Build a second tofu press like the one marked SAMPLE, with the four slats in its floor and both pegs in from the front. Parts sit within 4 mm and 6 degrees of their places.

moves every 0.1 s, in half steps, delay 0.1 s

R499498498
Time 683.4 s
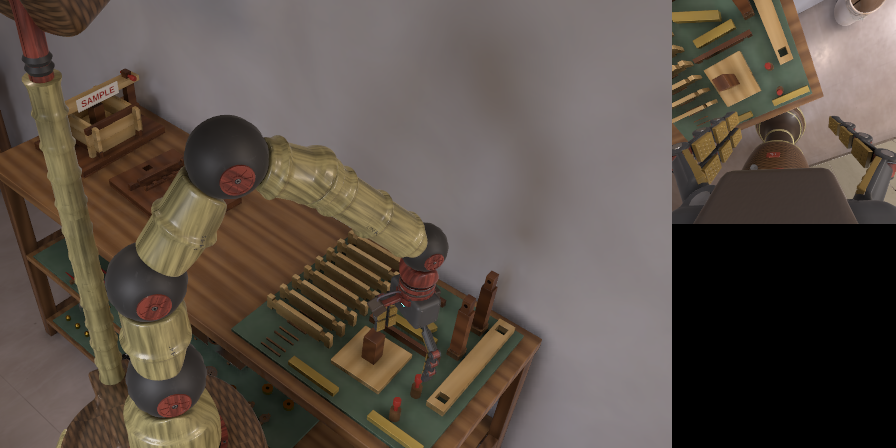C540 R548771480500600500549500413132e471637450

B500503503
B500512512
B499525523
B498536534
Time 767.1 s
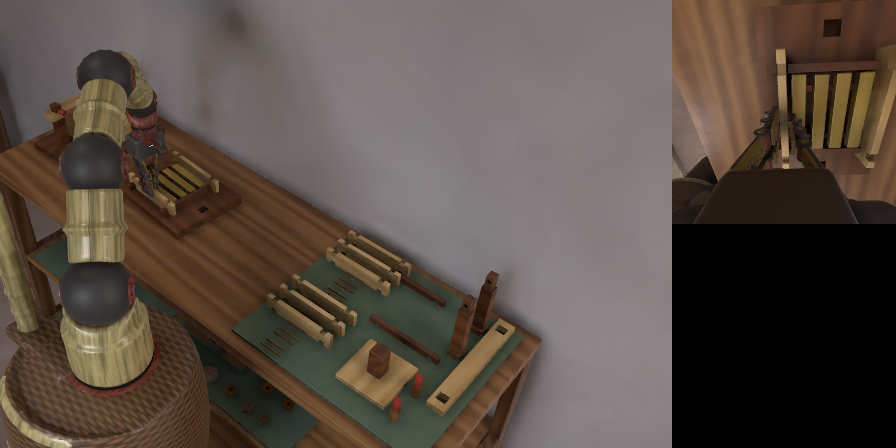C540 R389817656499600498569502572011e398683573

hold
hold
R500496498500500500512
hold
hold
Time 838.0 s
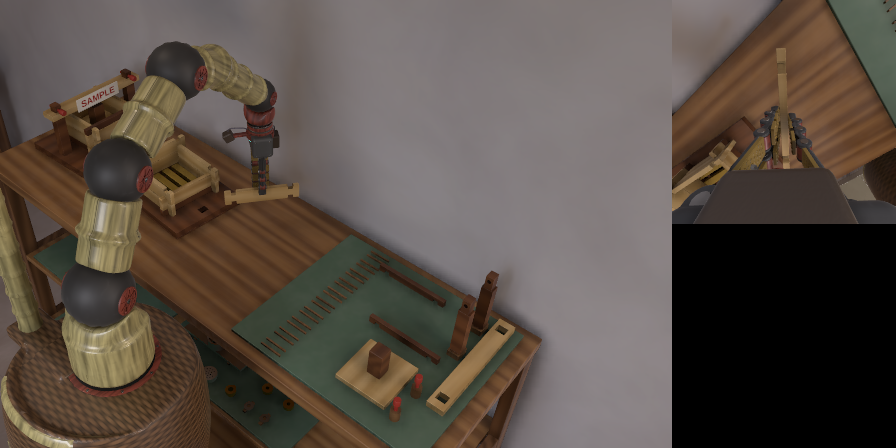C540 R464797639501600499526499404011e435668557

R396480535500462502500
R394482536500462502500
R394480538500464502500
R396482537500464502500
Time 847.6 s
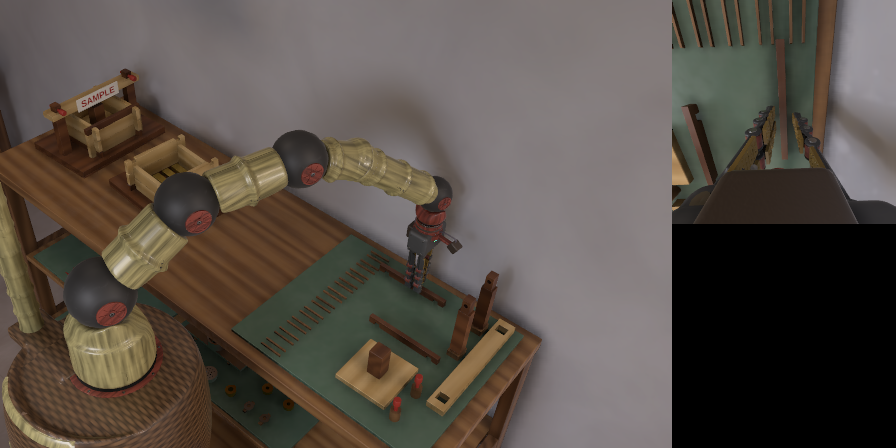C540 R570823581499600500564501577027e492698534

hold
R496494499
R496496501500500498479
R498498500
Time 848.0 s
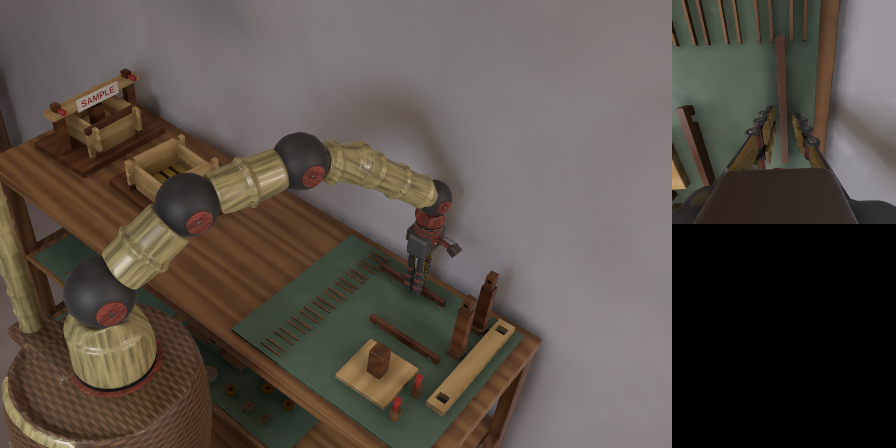C540 R570825580500600500564500577027e493700534

hold
hold
hold
hold
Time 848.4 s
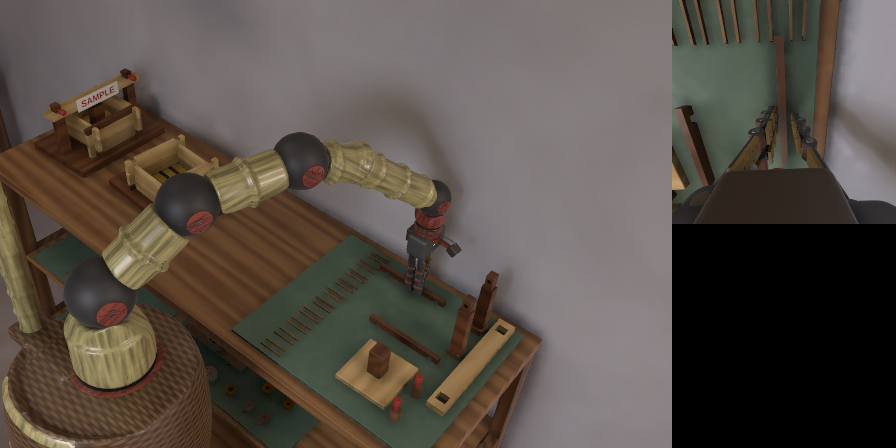C540 R570825581500600500564500577018e493700534

hold
hold
hold
hold
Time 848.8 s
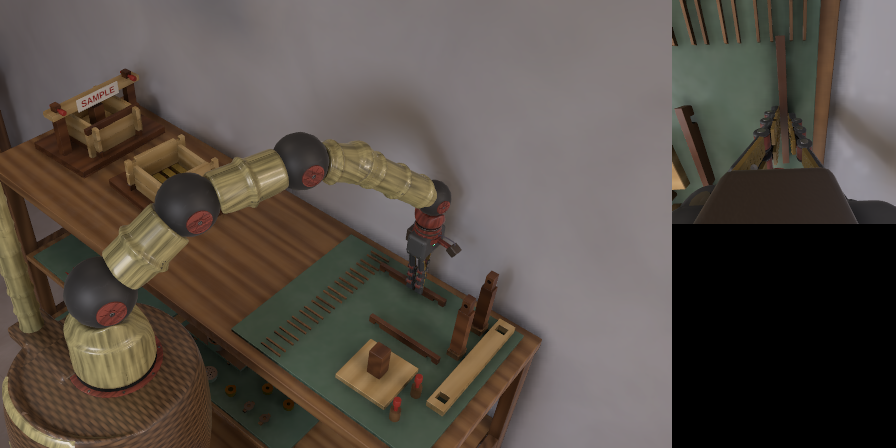C540 R570825581500600500564500577011e493700534

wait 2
R490466503
R479438511
R453430530
R423446546
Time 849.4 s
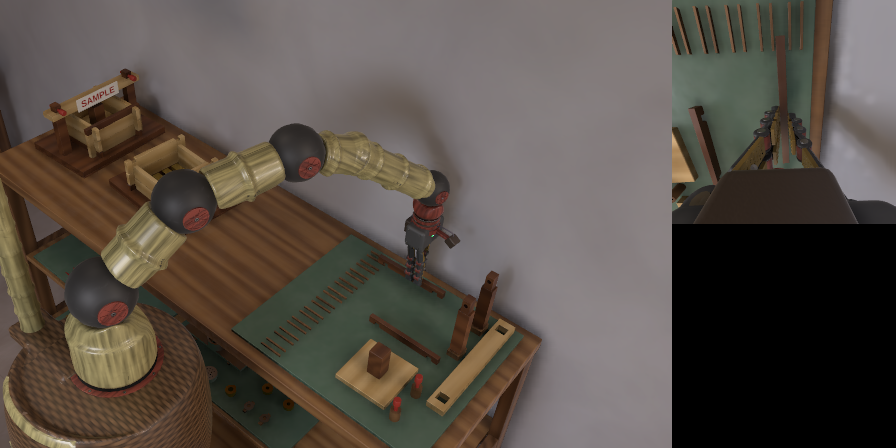C540 R567817582500600500564499577011e490695534

R409460560500502502500
R407468562500502502500
R407476560
R407478560
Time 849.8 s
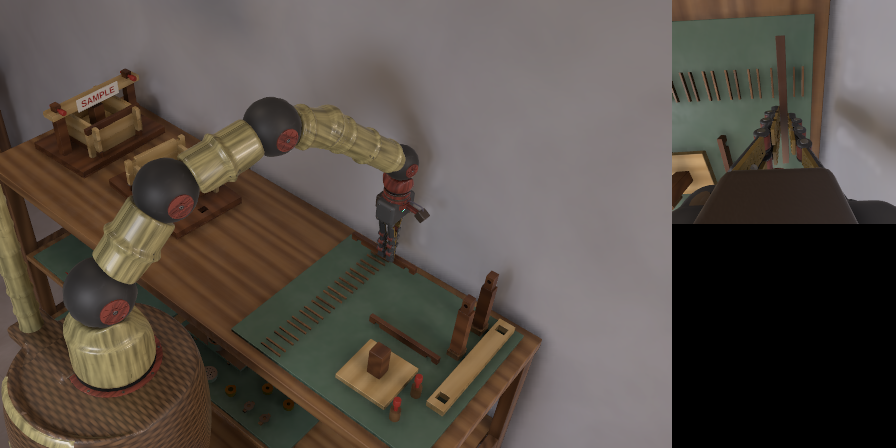C540 R548810595500600500565500576011e480684539

R405478561500502502500
R405478561
R405478559
R407476558500502502500
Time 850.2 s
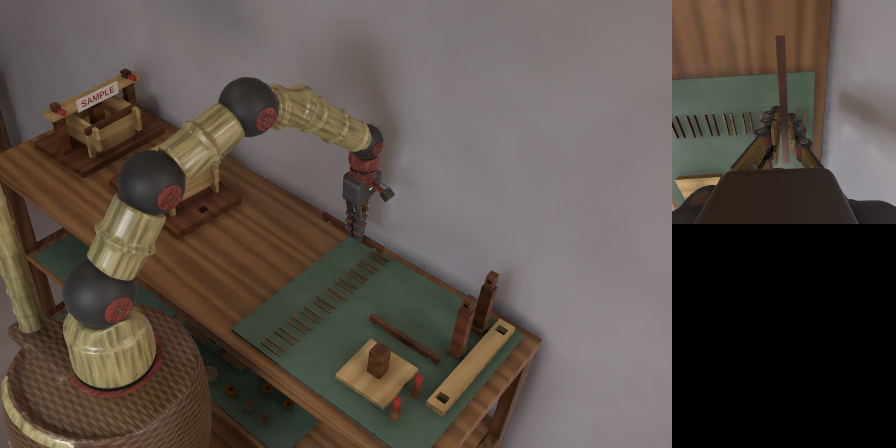C540 R528806608500600500565500576011e468678544

R407476560
R407478560
R407478560500502500500
R409476560
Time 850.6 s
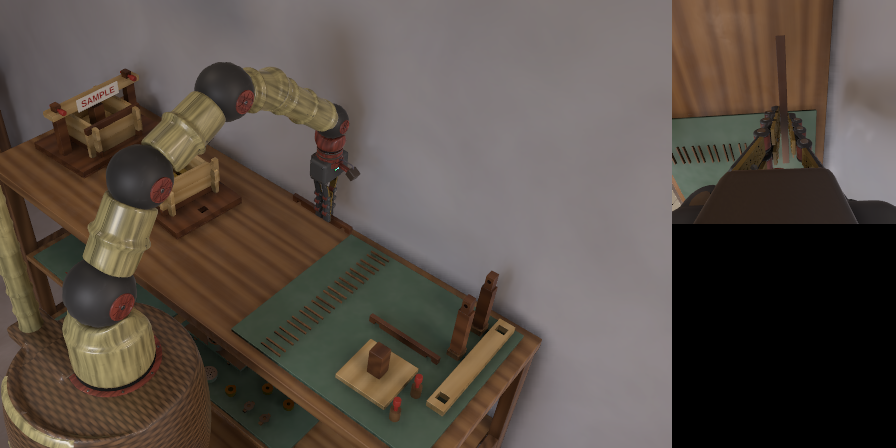C540 R508802622500600500566500575011e457674550

R409476558
R409478558
R409478558502502502500
R409476558
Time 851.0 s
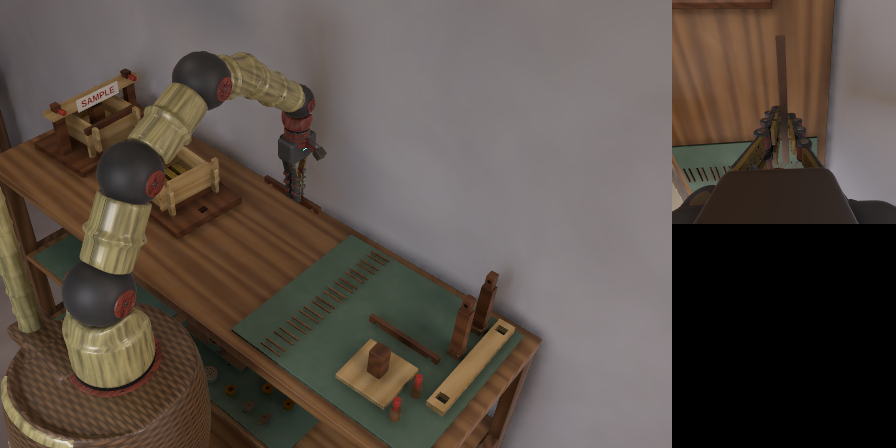C540 R488797635501600500567500574011e447672555

R409476558
R409478558500502502500
R407478558
R407478558
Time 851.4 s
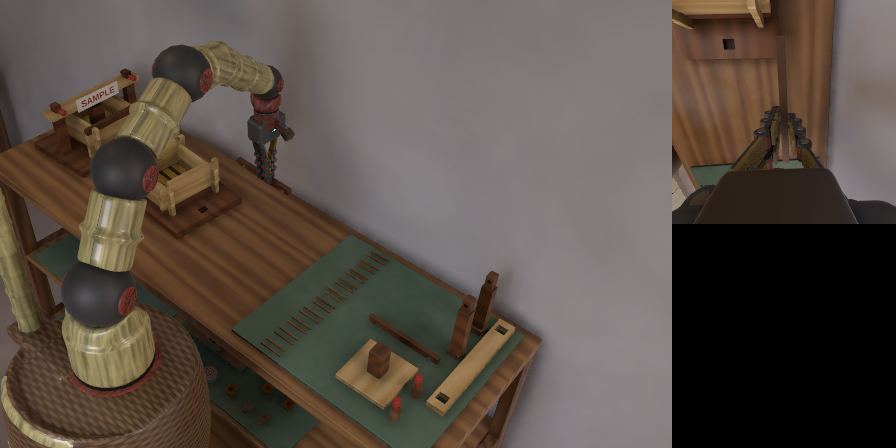C540 R468793648501600500568500573011e437672561

R409478558
R409478558502502502500
R409476558
R409478558
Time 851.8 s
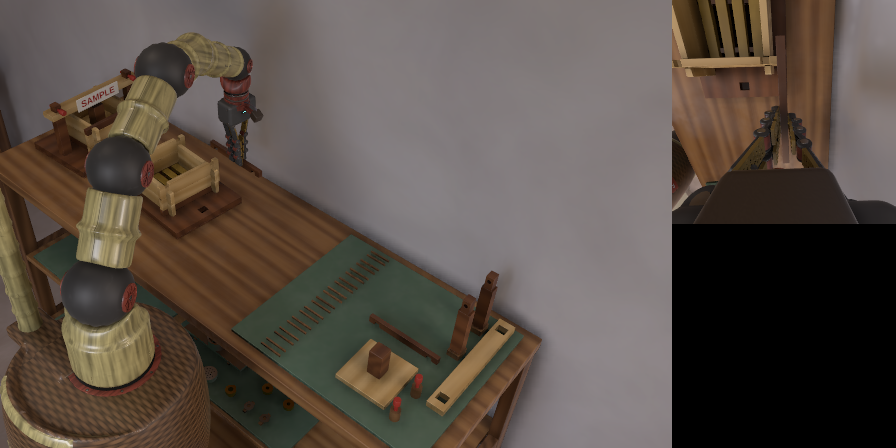C540 R448789662500600500569500573011e427675567

R407480558500502500500
R406488556
R412500556
R421516548
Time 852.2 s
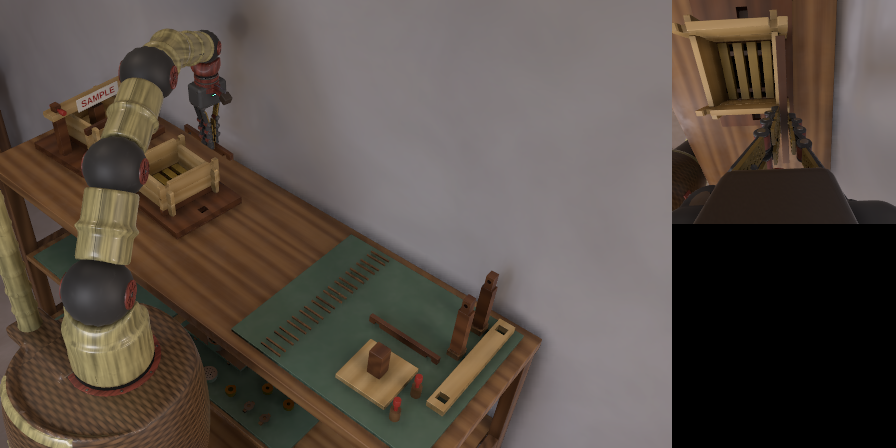C540 R428787675501600499569500572011e418681575

R447532531
R474536515
R492522503
hold
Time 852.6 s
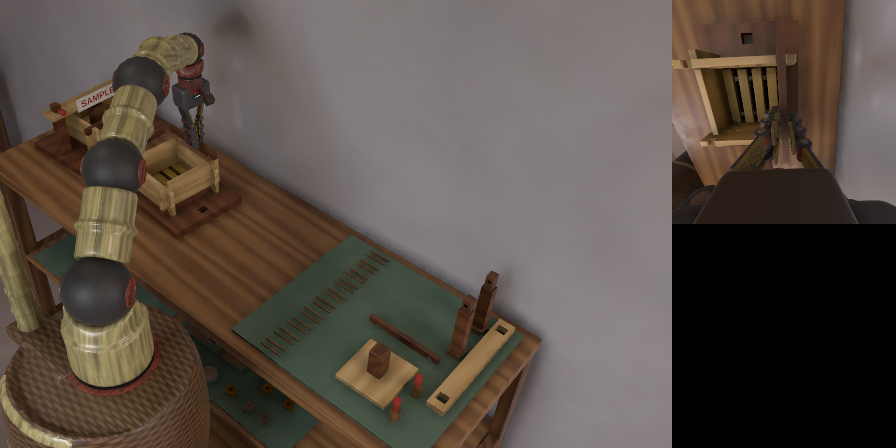C540 R418794682501600499569500572011e412690581

hold
hold
R499498496
hold
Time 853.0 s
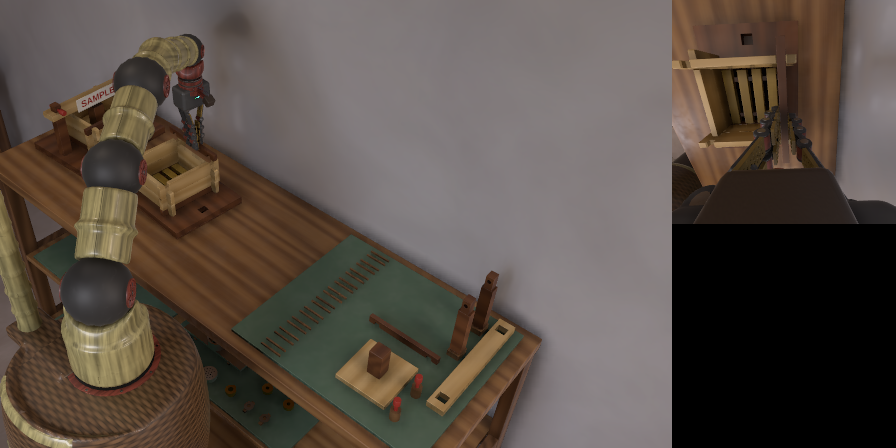C540 R418794682500600500569500572011e412690581

hold
hold
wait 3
R499502496
R499508496
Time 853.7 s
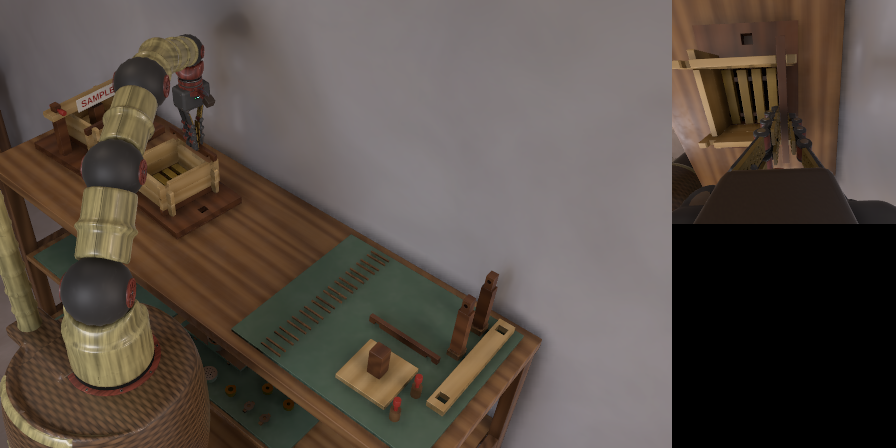C540 R418794682500600500569500572011e412691581

R499512496
R499510496
R499510496
R499510496
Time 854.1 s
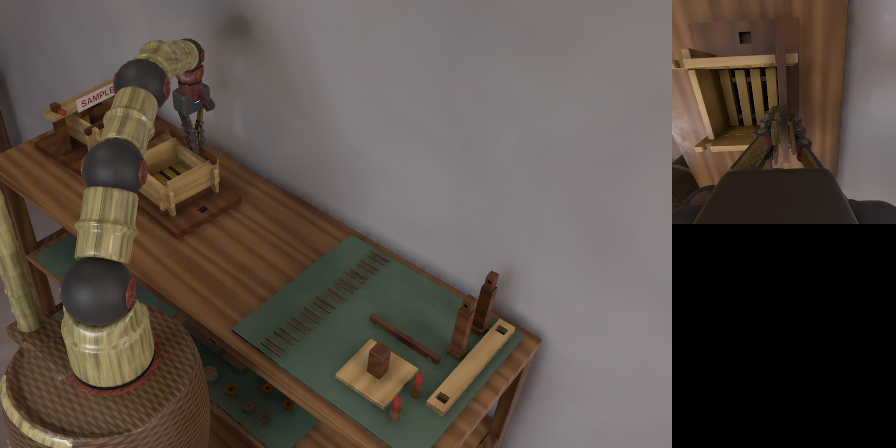C540 R418797681500600500569500572011e412692582

R501512496
R501510496
R501506496
R500502498
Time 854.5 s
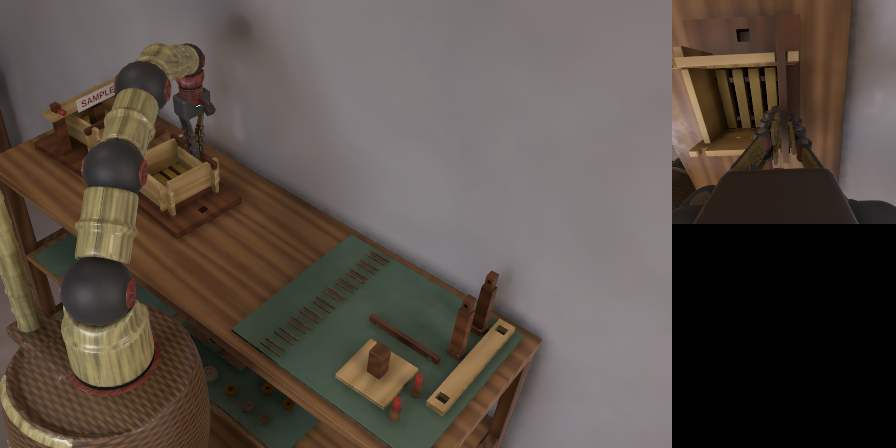C540 R418801681500600500569500572011e412693582

hold
hold
R499496496
hold
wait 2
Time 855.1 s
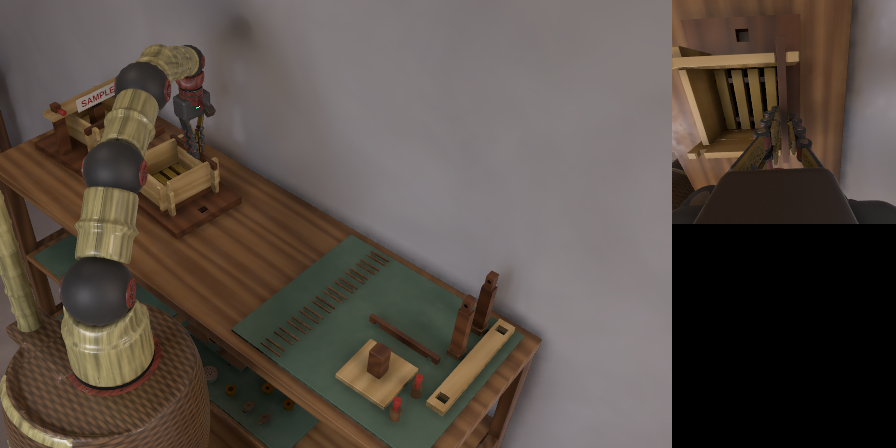C540 R418801681500600500569500572011e412694583

R501494494
R503494494
R503494494
hold
hold
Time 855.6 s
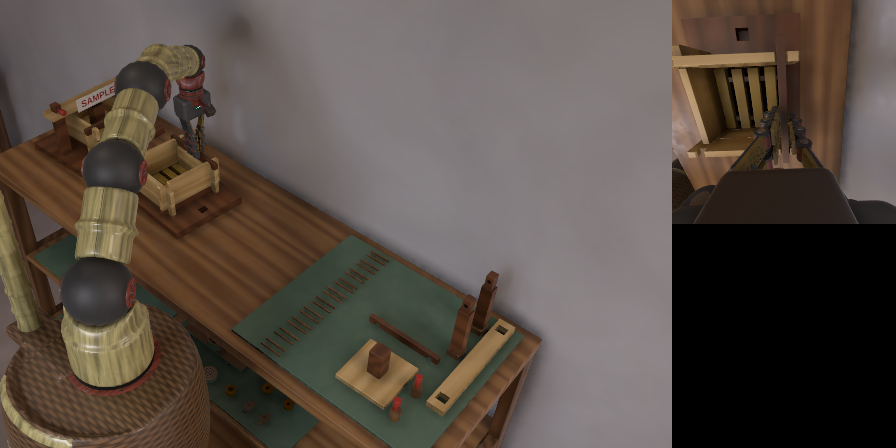C540 R418801681500600500569500572011e412693582

R499498496500500500513
hold
hold
hold
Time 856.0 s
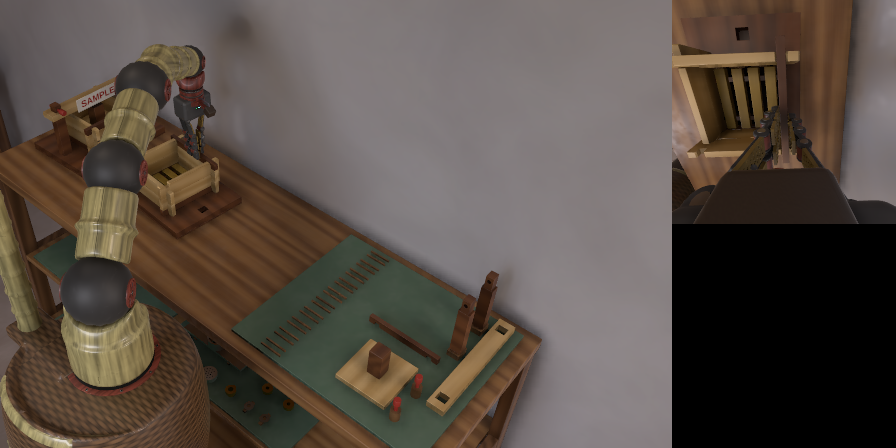C540 R418801681500600500569500572012e412693582

hold
hold
R501494496
R507472489
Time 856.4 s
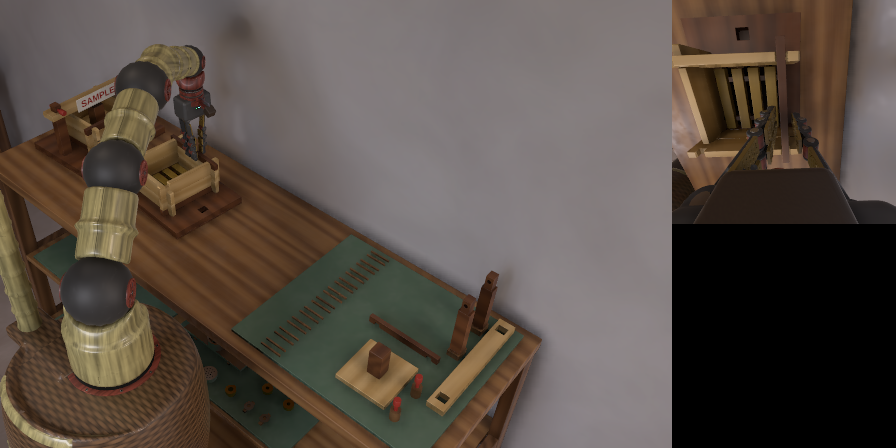C540 R418801681500600500569500572024e412693582

R516448482
R539446459
R564468431500500500494
R578490417
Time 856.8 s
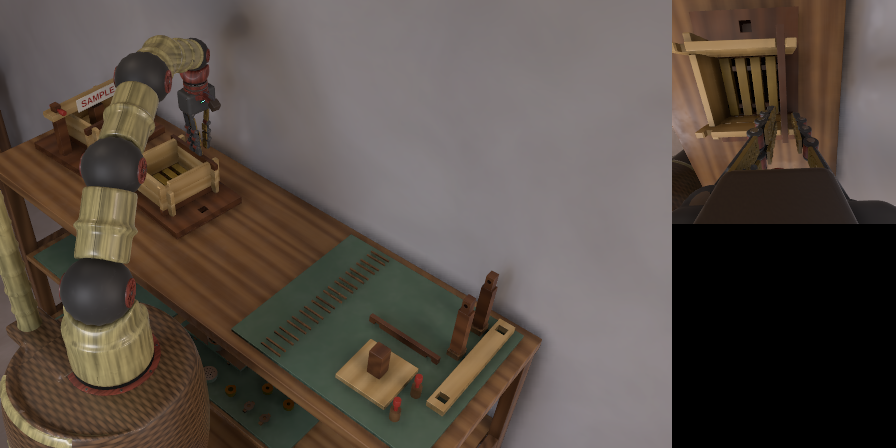C540 R424793675501600500569500572024e414686578

R580498417
R578504417500498500500
R578506417
R580506415
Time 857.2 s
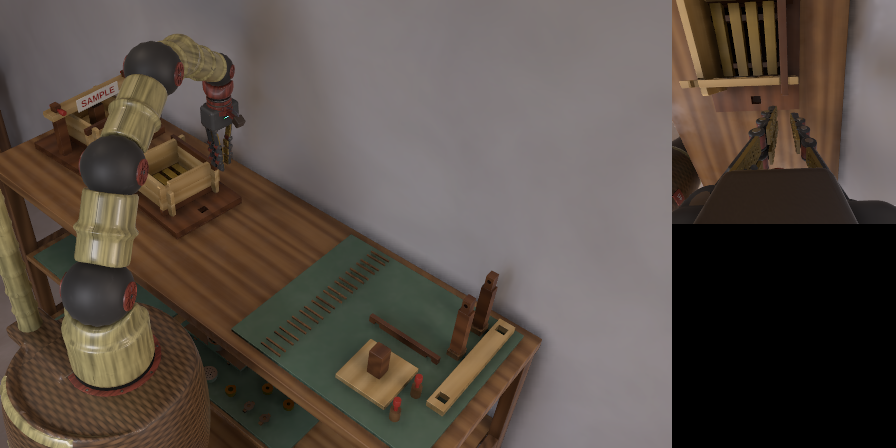C540 R442794658500600501569499573018e422674567

R580506415
R580504415498498500500
R580506417
R580506417
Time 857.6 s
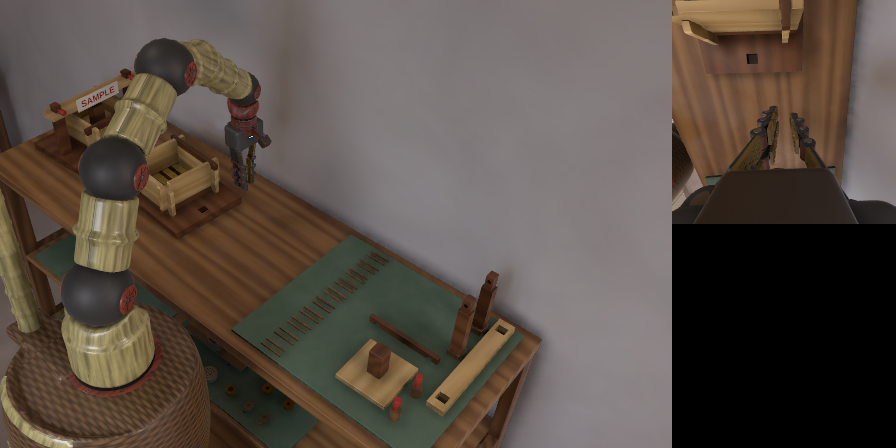C540 R459796640499600501568500573018e430668558

R580508415
R580506415500498498500
R580506415
R580504417
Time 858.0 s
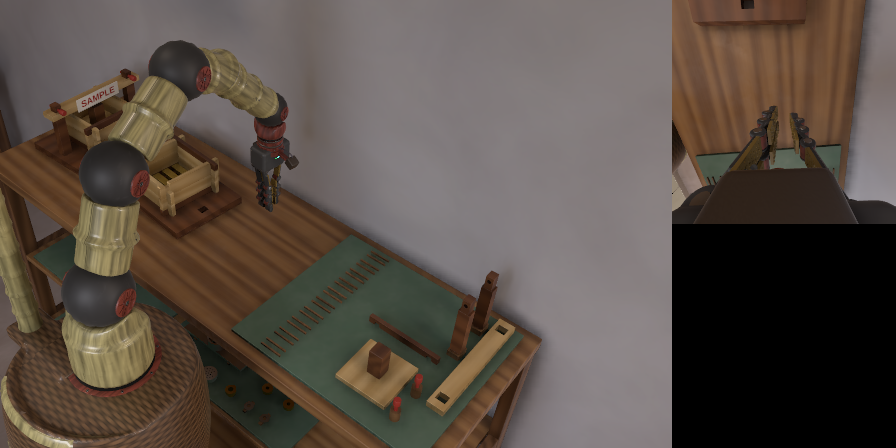C540 R476798622499600501567500574018e438664549

R580506417498500498500
R580508417
R580506417
R578506415498498498500
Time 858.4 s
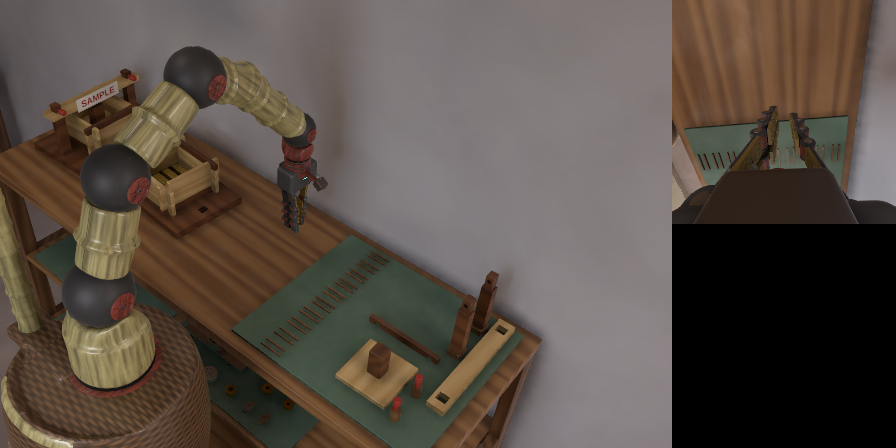C540 R493800605500600501567500574018e447662541

R578506415
R580506417
R580506417500498500500
R580508417
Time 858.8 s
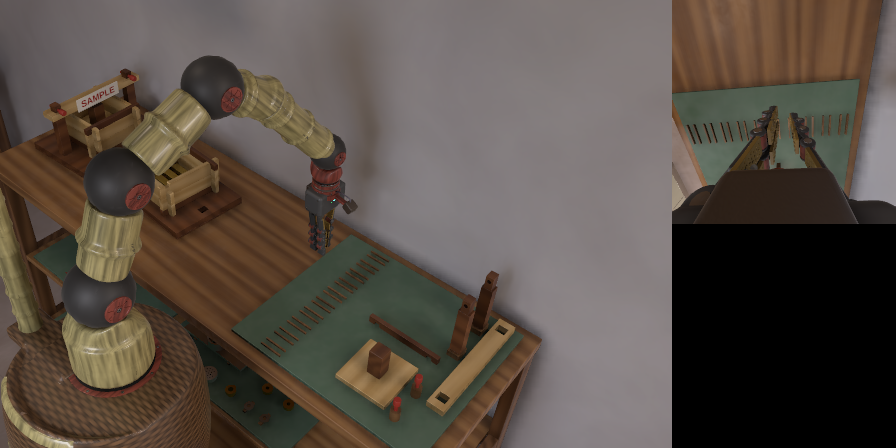C540 R510802587500600500566500575018e455662533

R580508415
R580508415
R578506417
R578506419
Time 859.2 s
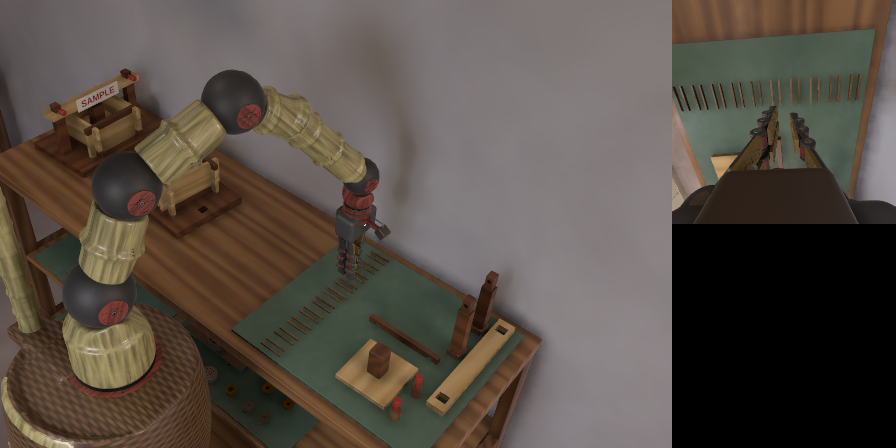C540 R528805569499600501566500575018e464663525

R578506419500498498500
R578508417
R578506417
R576510420
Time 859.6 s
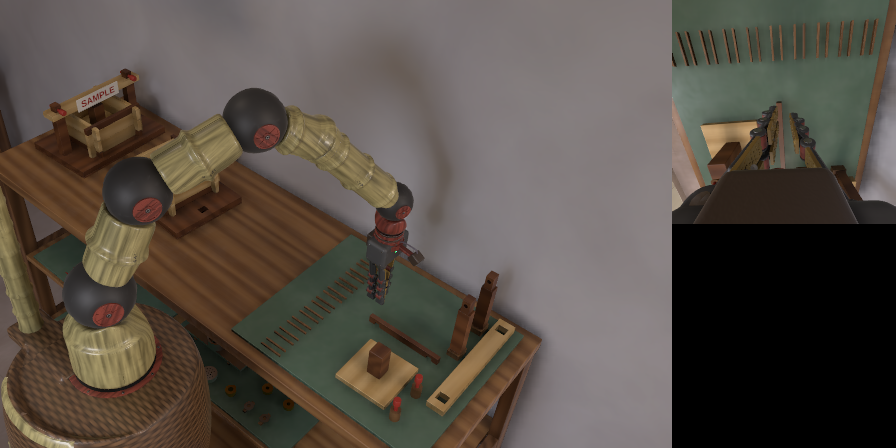C540 R545807552499600501565500576018e474667517

R573514424498498498500
R561522438
R543526456
R521520475
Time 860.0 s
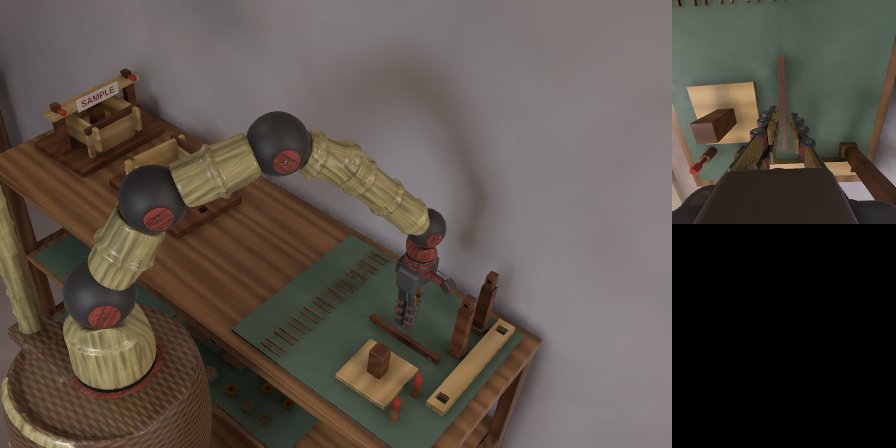C540 R560812537498600501564501576018e484673510

R505510491
R498502500
hold
hold
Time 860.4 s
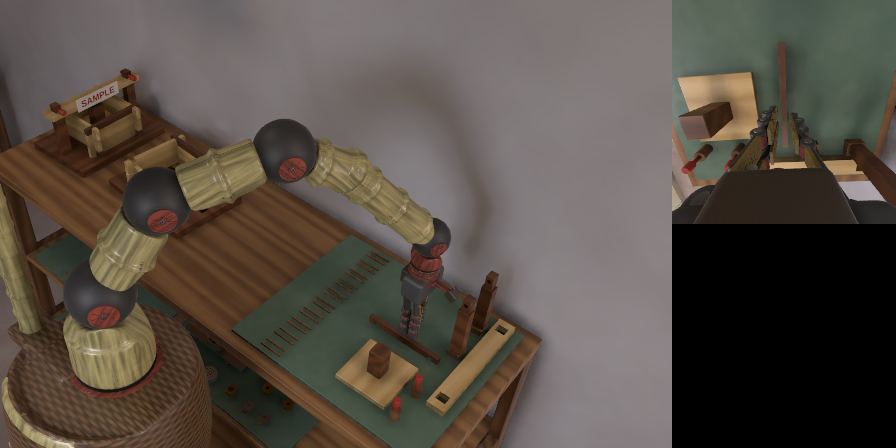C540 R562814535499600500564500576018e487676509

hold
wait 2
R496496502
R494496503
hold
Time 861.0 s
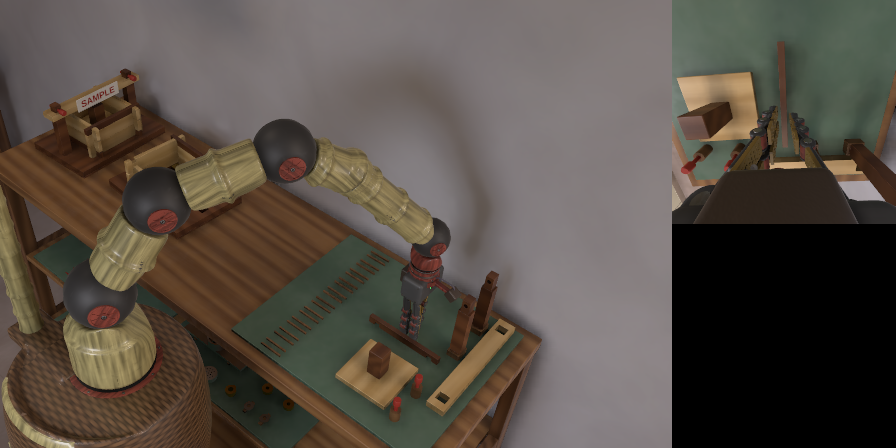C540 R562814535499600500564500576018e487676510

R496496501
hold
hold
R498512500
R498536498500500498500
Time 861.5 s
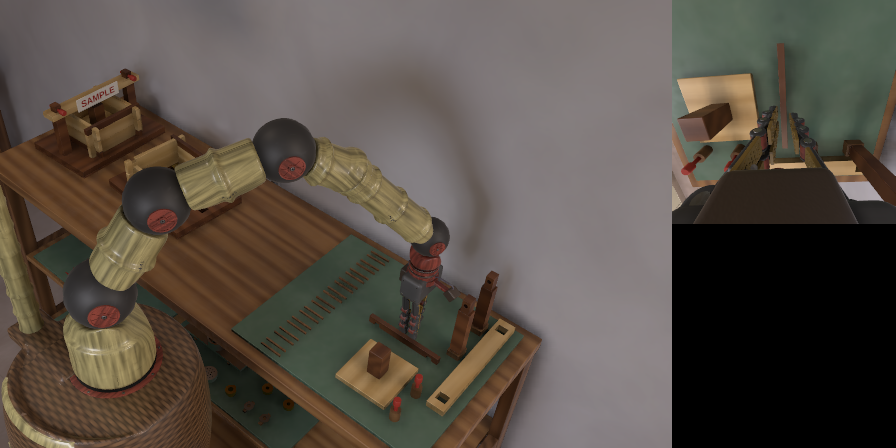C540 R562815536499600500564500576018e486676510

R496550499
R496544499
R496524501
hold
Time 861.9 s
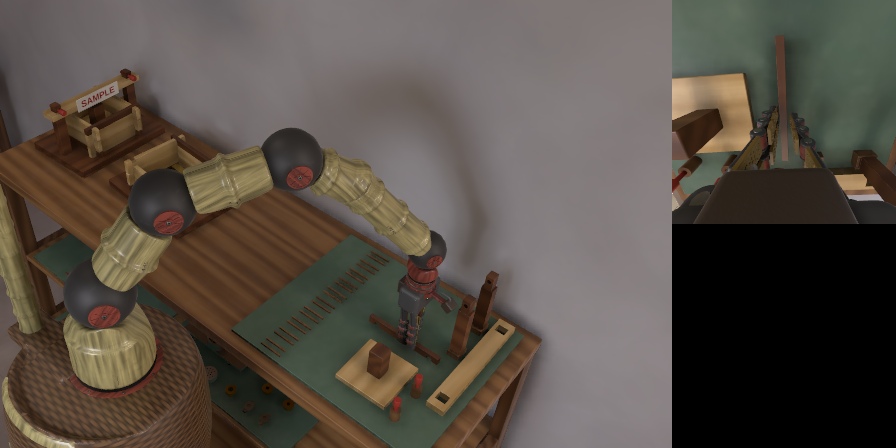C540 R561825535500600500564500577018e489682511

hold
R498496498500500498489
hold
hold
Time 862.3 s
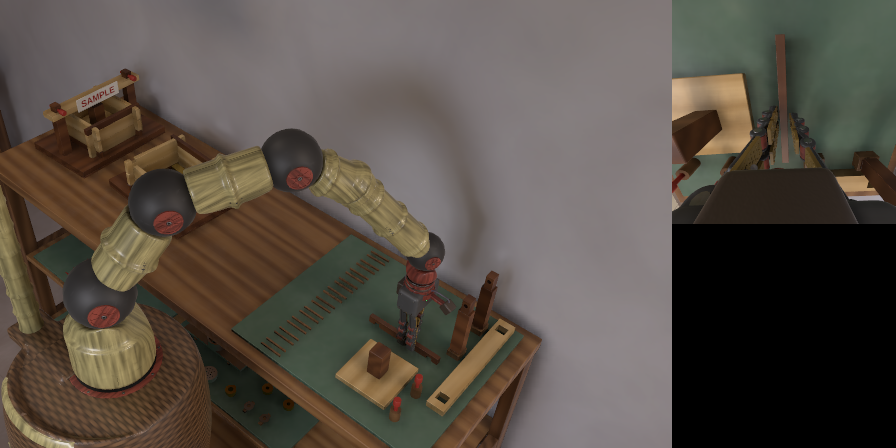C540 R561825535501600500564500577018e490682511

hold
hold
hold
hold
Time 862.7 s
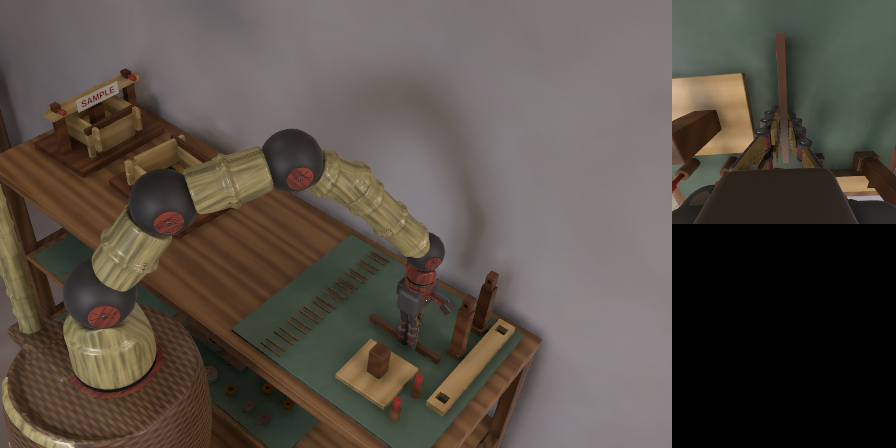C540 R561825535501600500564500577011e490682511

hold
R491466505
R479438513
R454432532
R424448550500502502500
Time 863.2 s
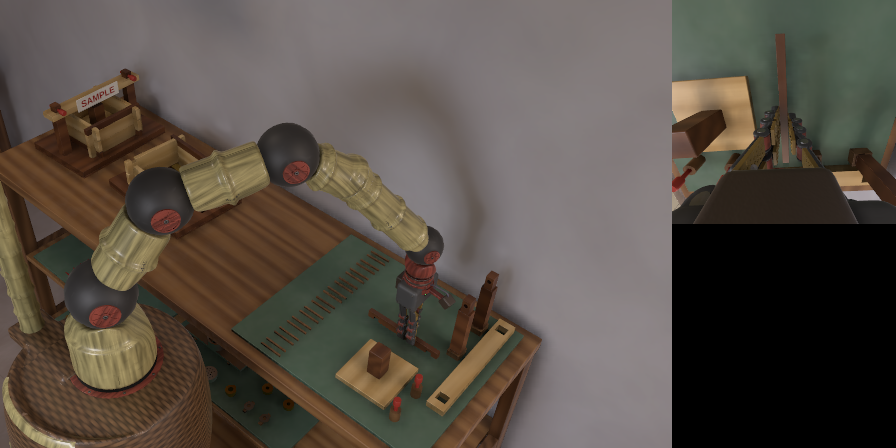C540 R560819537501600500564499576011e486677511

R411462560
R409472564
R407480564
R407480564
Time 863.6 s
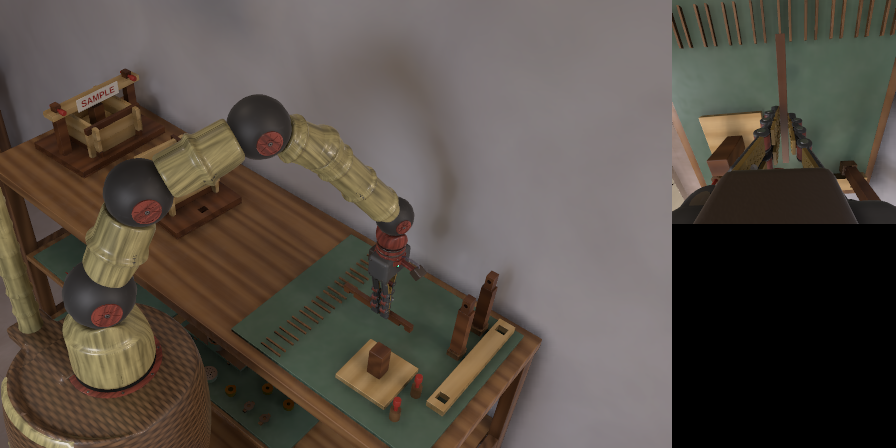C540 R543811549501600500565499576011e475668516

R405480563
R405480563500502502500
R405480565
R407482564
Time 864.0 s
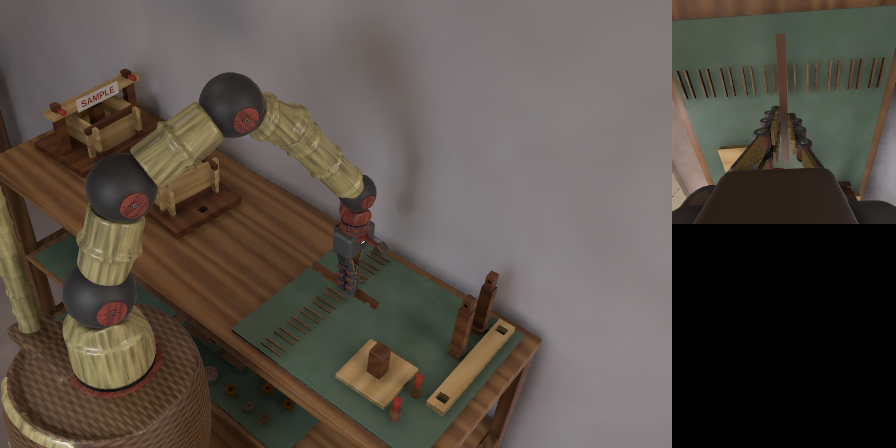C540 R523807562501600499566500575011e463661521

R407482564
R407482564502502502500
R407480564
R407480562
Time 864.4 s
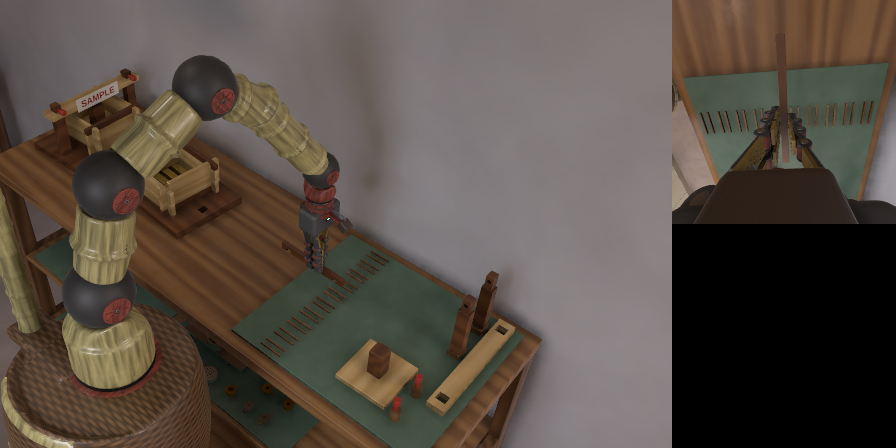C540 R503804576501600499566500575011e451657527

R407482562
R407482562500502502500
R407482562
R407480564
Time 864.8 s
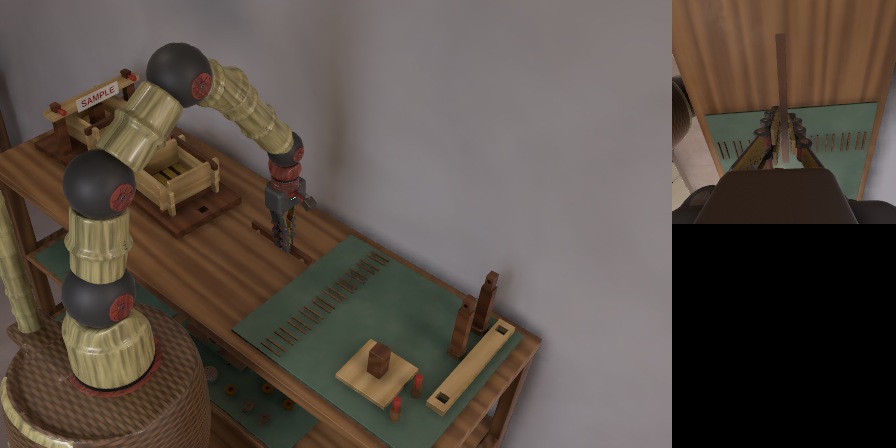C540 R483800590501600499567499574011e441655531

R409480564
R409480564
R409480562502502504500
R407480562
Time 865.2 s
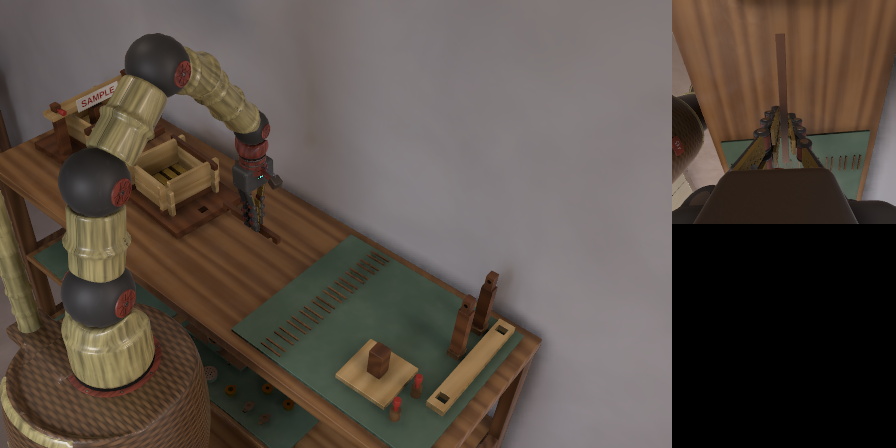C540 R464797604502600499567500574011e431654536

R407482562
R409482562
R409480564500502502500
R409478564
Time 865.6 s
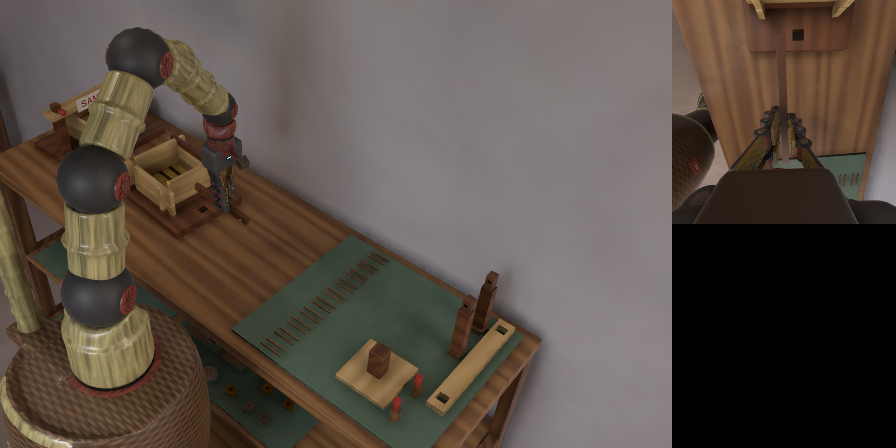C540 R444793617501600500568500573011e422654541

R407482562
R407480562
R409480562
R409480562502502502500
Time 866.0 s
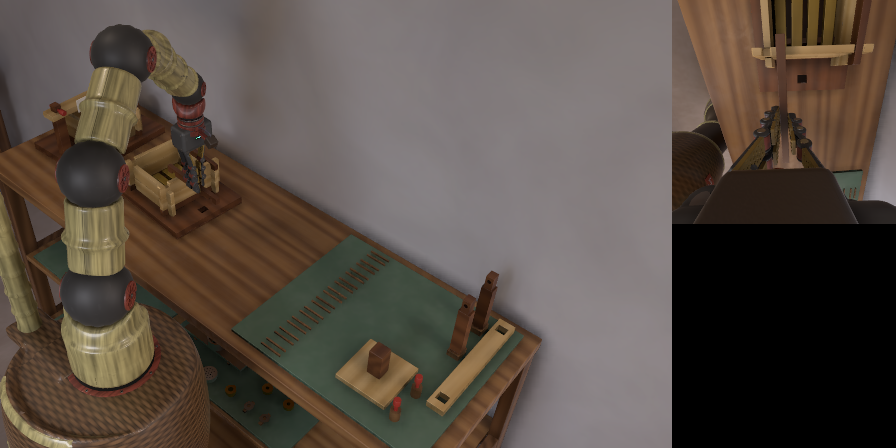C540 R424790631501600499569500573011e414657548

R409484562
R409490560
R415504557
R424518552
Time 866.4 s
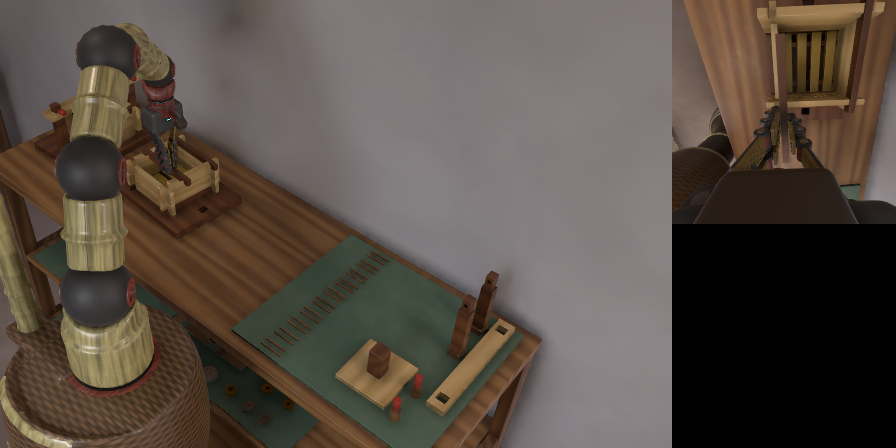C540 R404787645501600499569500572011e405662556

R448532535
R472538516
R492524501
hold
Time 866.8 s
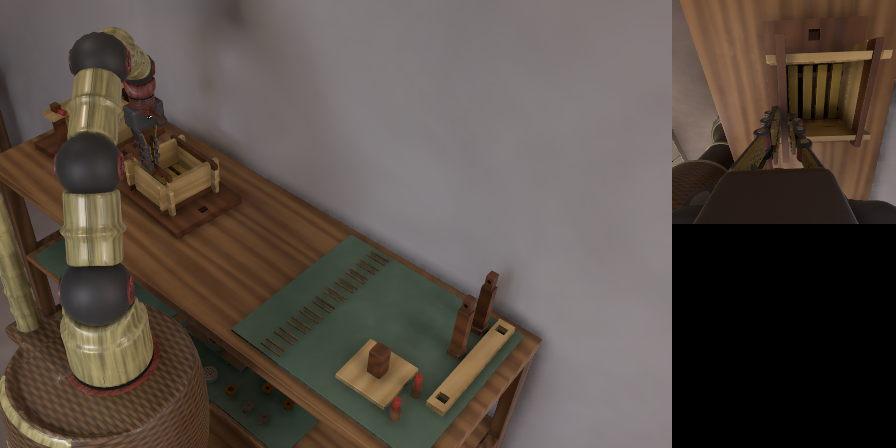C540 R392794654501600499569500572011e400669564

R501496496
hold
hold
hold
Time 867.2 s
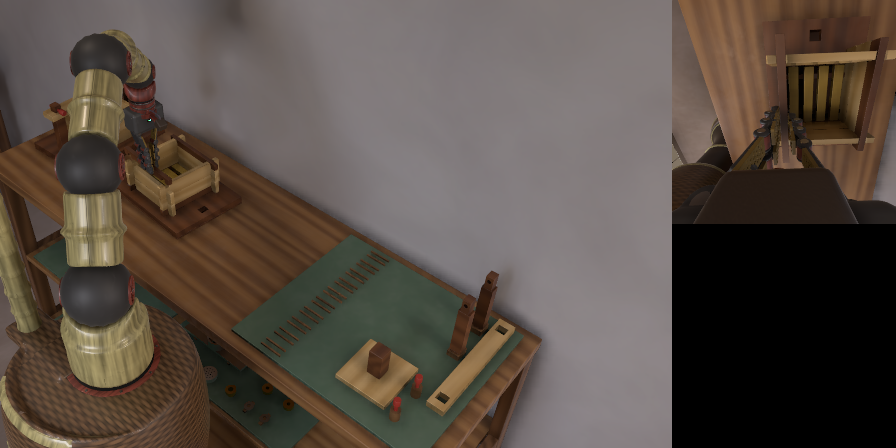C540 R392795654500600500569500572011e400670564

R501496496
R503496496
R503496496
hold
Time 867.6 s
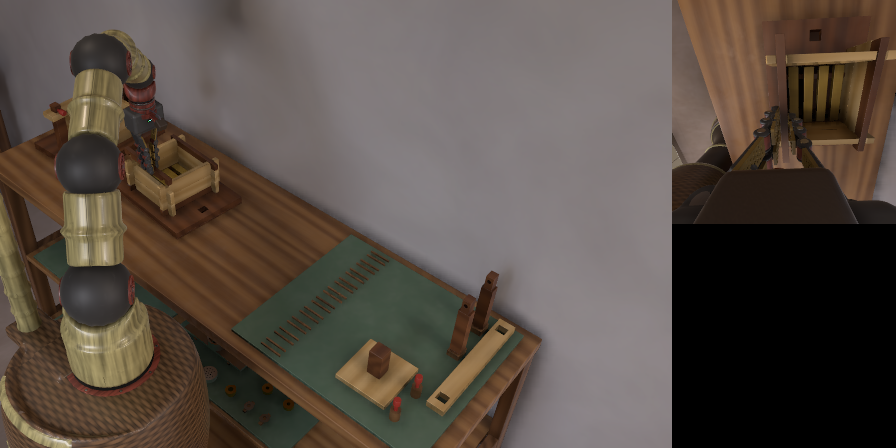C540 R392795654500600500569500572011e400670564

hold
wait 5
R499502496
R499508496
R499512496
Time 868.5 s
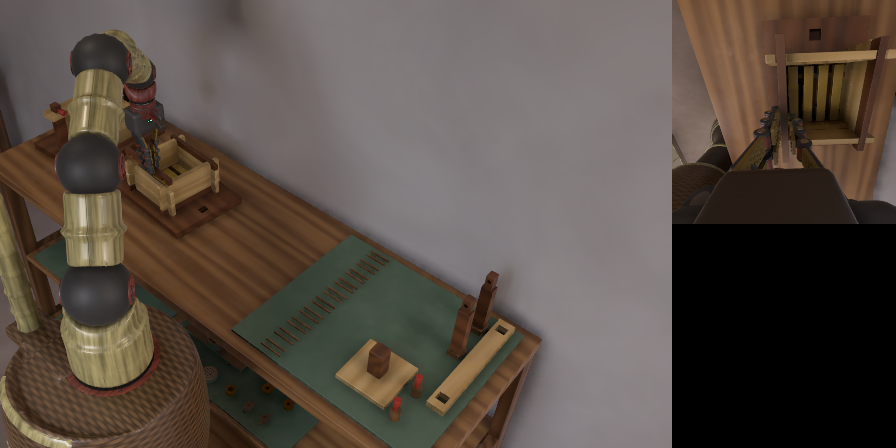C540 R392795654500600500569500572011e400670564

R499510496
R499510496
R502512498
R502512498
